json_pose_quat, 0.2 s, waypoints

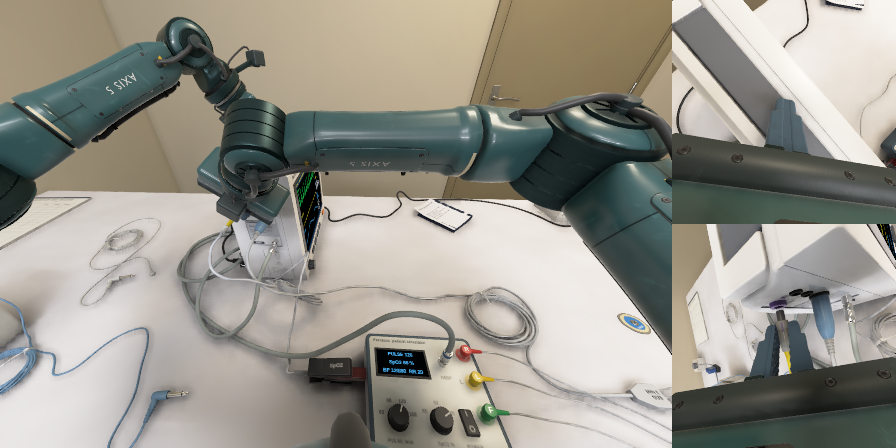R 457 190 213, 54 47 -70, -3 -82 -57, 12. L 622 153 278, 39 -47 -80, -80 -60 -4, 0. Base. Camera 117 4 422, 82 4 -56, 5 -100 0
{"right": {"position": [0.457, 0.190, 0.213], "rotation": [0.283, -0.917, 0.099, -0.261], "gripper": 0.012}, "left": {"position": [0.622, 0.153, 0.278], "rotation": [0.127, 0.844, -0.432, 0.293], "gripper": 0.000}, "base": [0.000, 0.000, 0.000]}

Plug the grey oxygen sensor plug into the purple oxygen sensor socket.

{"right": {"position": [0.467, 0.190, 0.213], "rotation": [0.281, -0.919, 0.095, -0.260], "gripper": 0.000}, "left": {"position": [0.622, 0.153, 0.266], "rotation": [0.126, 0.847, -0.432, 0.284]}}
